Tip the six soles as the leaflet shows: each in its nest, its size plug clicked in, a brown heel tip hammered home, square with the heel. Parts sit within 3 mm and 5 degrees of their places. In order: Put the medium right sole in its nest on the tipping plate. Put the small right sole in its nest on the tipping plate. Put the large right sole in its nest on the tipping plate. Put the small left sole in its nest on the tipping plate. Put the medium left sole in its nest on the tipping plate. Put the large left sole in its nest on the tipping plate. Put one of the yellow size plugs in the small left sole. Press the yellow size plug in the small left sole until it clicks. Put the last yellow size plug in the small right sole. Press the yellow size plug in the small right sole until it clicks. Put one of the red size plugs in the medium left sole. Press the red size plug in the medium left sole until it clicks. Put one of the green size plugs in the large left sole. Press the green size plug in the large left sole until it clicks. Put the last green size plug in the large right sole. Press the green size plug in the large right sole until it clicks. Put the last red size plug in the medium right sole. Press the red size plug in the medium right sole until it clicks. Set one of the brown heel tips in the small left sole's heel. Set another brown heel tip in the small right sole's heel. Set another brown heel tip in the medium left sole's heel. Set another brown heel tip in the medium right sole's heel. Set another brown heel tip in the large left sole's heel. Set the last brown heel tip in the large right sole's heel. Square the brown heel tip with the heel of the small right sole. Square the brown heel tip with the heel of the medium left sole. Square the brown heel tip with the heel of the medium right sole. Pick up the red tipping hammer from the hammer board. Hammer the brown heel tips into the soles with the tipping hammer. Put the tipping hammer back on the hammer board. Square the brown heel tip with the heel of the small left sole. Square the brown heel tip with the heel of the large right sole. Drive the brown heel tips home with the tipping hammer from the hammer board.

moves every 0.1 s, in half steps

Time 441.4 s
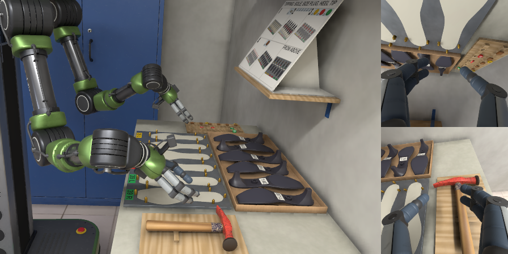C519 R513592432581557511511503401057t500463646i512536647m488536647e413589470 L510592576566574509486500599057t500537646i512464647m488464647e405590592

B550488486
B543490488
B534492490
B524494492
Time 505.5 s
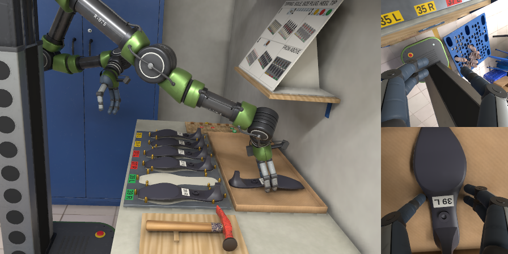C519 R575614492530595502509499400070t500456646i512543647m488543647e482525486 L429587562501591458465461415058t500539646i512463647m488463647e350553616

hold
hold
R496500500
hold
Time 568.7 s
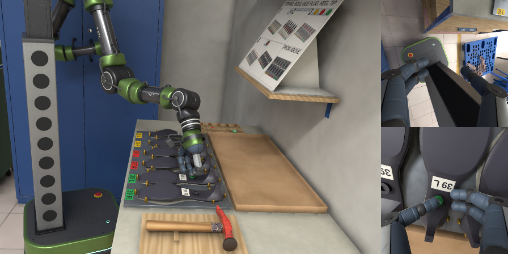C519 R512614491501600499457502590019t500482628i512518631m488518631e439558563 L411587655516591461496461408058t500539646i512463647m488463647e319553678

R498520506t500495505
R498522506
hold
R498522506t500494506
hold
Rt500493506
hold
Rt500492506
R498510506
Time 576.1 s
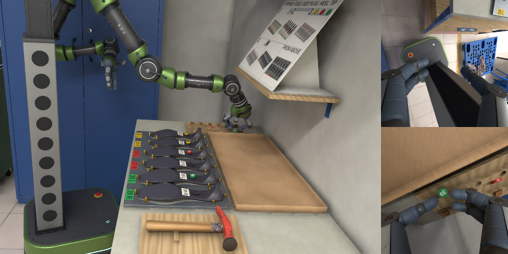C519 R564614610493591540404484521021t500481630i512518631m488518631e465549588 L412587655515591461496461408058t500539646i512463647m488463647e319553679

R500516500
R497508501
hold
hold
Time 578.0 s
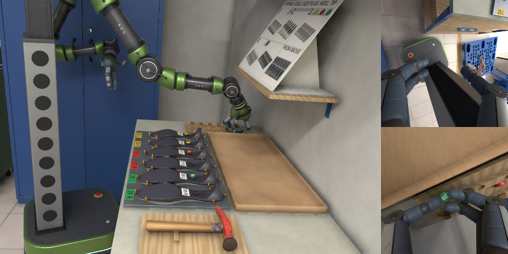C519 R564616610493591540404484521006t500487629i512514631m488507630e465549588 L412587655516591461496461408058t500539646i512463647m488463647e319553679

R494452504
R489446511i500496498
R480452524
R470462538
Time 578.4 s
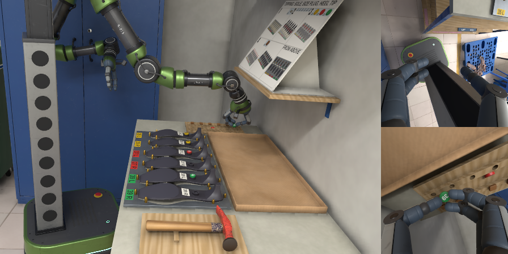C519 R563610611493591540403484521006t500488629i512514631m488507630e463550589 L412587655515591461496461408058t500539646i512463647m488463647e319553679

R461476549
R459486557
R459492540499504502500
R458496503497508503500
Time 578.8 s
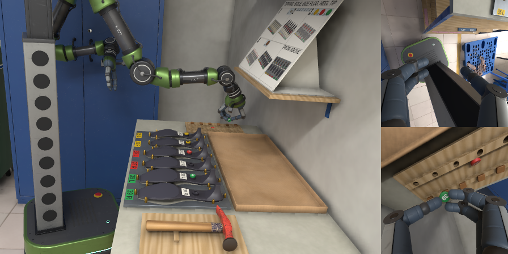C519 R557606619493592540404484521006t500488629i512514631m488507630e457553591 L412587655515591461496461408058t500539646i512463647m488463647e319553679

R460498454492512503500
R461498408490516505500
R464498377488520504500
R466496362488522504500t500501500
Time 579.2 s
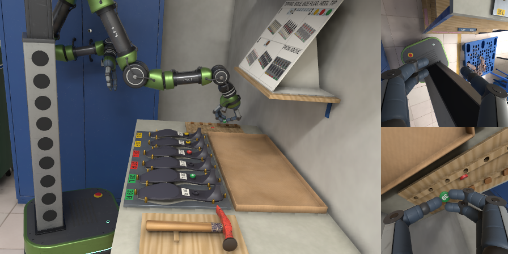C519 R551606609495593536406483530006t500488629i512514631m488507630e451557589 L412587655516591460496461408058t500539646i512463647m488463647e319553679

R465496358485522505500i500495498
R466496356485522505500m500499500
R468496357485522505500t500502499i500495497
R468498357485522505500
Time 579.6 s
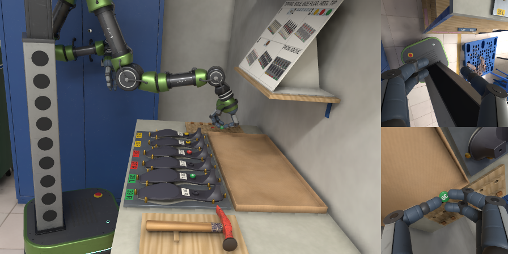C519 R546605585497596529411484542006t500487629i512514631m488506630e446559583 L412587655516591461496461408058t500539646i512463647m488463647e319553678

R466496356485522505500
R466496356483522504500
R466494356483522504500
R466494356483522504500
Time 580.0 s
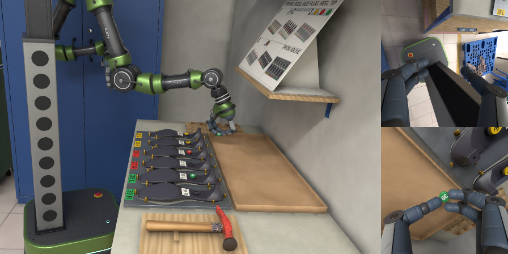C519 R541605562498598522417486554006t500487629i512514631m488506630e444559579 L412587655515591461496461408058t500539646i512463647m488463647e319553678

R466492356485522505500
R466492356485522505500
R465490358485522505500
R465490358483522504500
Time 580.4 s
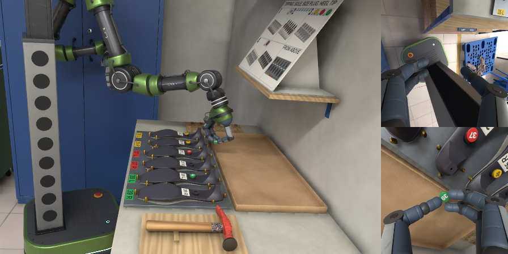C519 R536604539497599515425488565006t500487629i512514631m488506630e445558573 L412587655516591461496461408058t500539646i512463647m488463647e319553678

R463492357483522504500
R463494357483522504500
R463494357483522504500
R463498359485522505500
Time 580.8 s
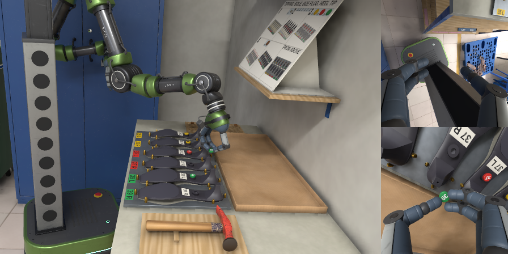C519 R530604515496600507434492575006t500487629i512514631m488506630e446557567 L412587655516591461496461408058t500539646i512463647m488463647e319553678

R463498359485522505500
R463500359484522502500
R463500359484522502500
R463500359483522504500
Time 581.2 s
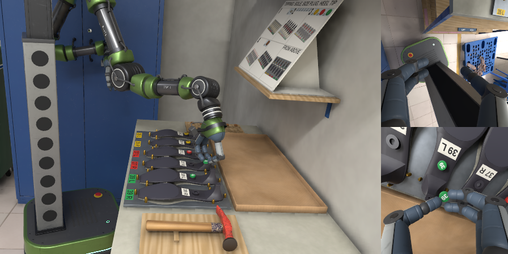C519 R525604492494600500444497583006t500487629i512514631m488506630e449553558 L412587655516591461496461408058t500539646i512463647m488463647e319553678

R462504361485522505500
R464510366485522505500
R471524388487518501500
R478540423491512501500
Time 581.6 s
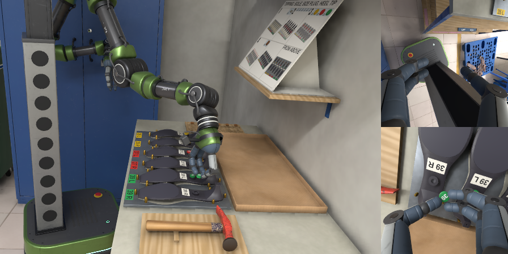C519 R520606470491599493454502589006t500487629i512514631m488506630e453547548 L412587655516591461496461408058t500539646i512463647m488463647e319553678

R487542461494506500500
R495530485
hold
hold
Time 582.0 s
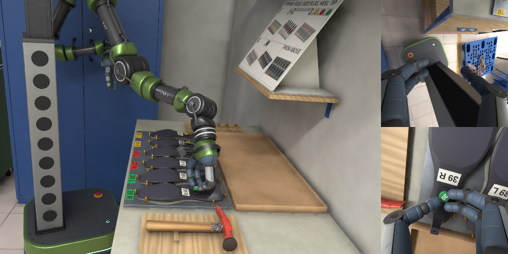C519 R518611465491599491456504590006t500487629i512514631m488506630e454545545 L412587655516591461496461408058t500539646i512463647m488463647e319553678

hold
R497498501
hold
hold
hold
R497496501
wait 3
R497500501503500497500
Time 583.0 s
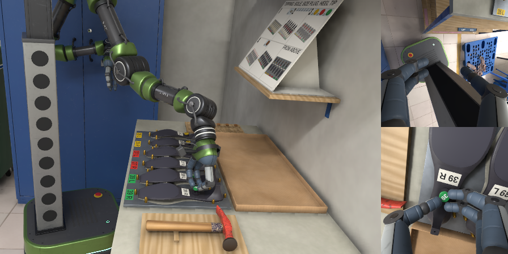C519 R518611465491599491456504590006t500487629i512514631m488506630e454545545 L412587655516591461496461408058t500539646i512463647m488463647e319553678

R497502501506500496500
R497508501508500497500
R497510501
R497510501
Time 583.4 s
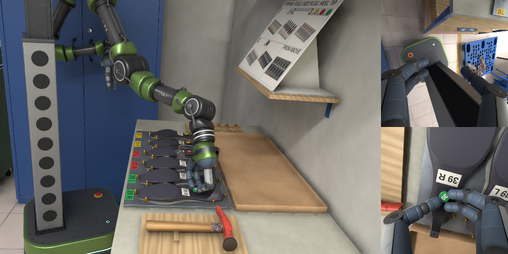C519 R518613465492600494456502590006t500487629i512514631m488506630e454544544 L412587655516591461496461408058t500539646i512463647m488463647e319553678

R499504502501500498500
hold
hold
Rt500502500
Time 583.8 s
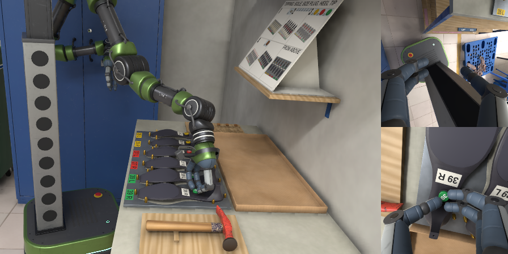C519 R518613465493600495456502590005t500487629i512513631m488506630e454544544 L412587655516591461496461408058t500539646i512463647m488463647e319553678

hold
Rt500501500i500498499
Rt500500499i500499500
Rt500498500i500502500m500502500
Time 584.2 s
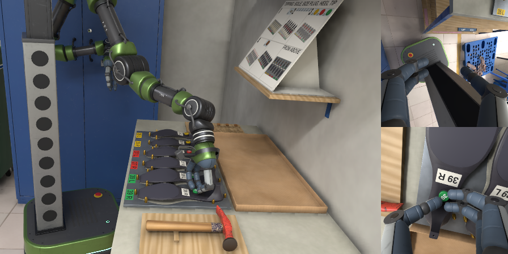C519 R518613465493600495456502590005t500487629i512513631m488506630e454544544 L412587655516591461496461408058t500539646i512463647m488463647e319553678

Rt500497500i500503500m500503500
Rt500495500i500505500m500505500
R497498501t500494500i500505500m500510500
Rt500496500i500502500m500509501
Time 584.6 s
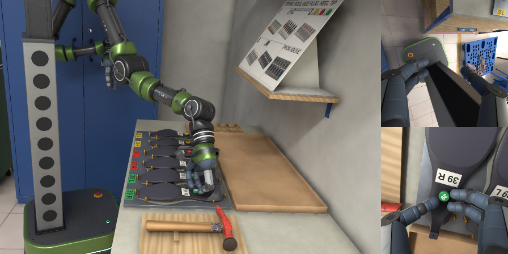C519 R518614465493600495456502590017t500482629i512518631m488513630e454544544 L412587655516591461496461408058t500539646i512463647m488463647e319553678

hold
hold
hold
R497492501
R497484501
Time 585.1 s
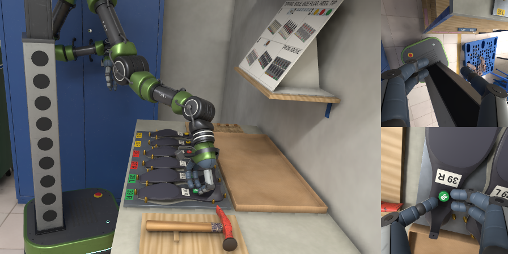C519 R518613465493600495456502590020t500481629i512518631m488517631e454544544 L412587655516591461496461408058t500539646i512463647m488463647e319553678

R499482502
R499484502
hold
R497496501
